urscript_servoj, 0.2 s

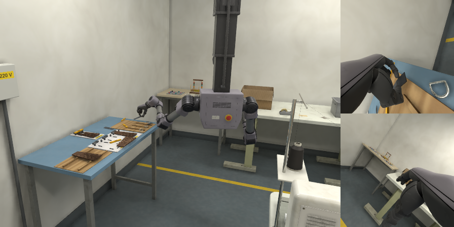R joints 18 10 131 7 -83 7, 548 -300 131, 47 0 -88, 88 0 47, 96, tips 15 -12 123, 26 105 124, 5 106 125, -16 106 122, -40 102 103. L joints 35 35 74 -10 -83 20, 541 660 53, -20 37 -91, -74 -67 -11, 10, tips 14 -27 109, 22 -60 110, 5 -45 63, -12 -43 56, -28 -40 51. Torso joints 318. Base. Camera -1811 281 773, 96 4 -28, 4 -100 1
servoj([0.3167, 0.1806, 2.2793, 0.1241, -1.4515, 0.1181]) # right
rq_move(0) # right
set_thumb([0.015, -0.012, 0.123]) # right
set_index([0.026, 0.105, 0.124]) # right
set_middle([0.005, 0.106, 0.125]) # right
set_ring([-0.016, 0.106, 0.122]) # right
set_little([-0.040, 0.102, 0.103]) # right
servoj([0.6091, 0.6051, 1.2924, -0.1762, -1.4449, 0.3504]) # left
rq_move(227) # left
set_thumb([0.014, -0.027, 0.109]) # left
set_index([0.022, -0.060, 0.110]) # left
set_middle([0.005, -0.045, 0.063]) # left
set_ring([-0.012, -0.043, 0.056]) # left
set_little([-0.028, -0.040, 0.051]) # left
set_torso([0.318])
set_base([0.000, 0.000, 0.0000])

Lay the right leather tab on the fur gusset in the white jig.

servoj([0.5245, 0.6607, 1.4229, -0.0144, -1.4181, 0.2773]) # left
rq_move(255) # left
set_thumb([0.017, -0.044, 0.101]) # left
set_index([0.021, -0.044, 0.101]) # left
set_little([-0.027, -0.040, 0.052]) # left
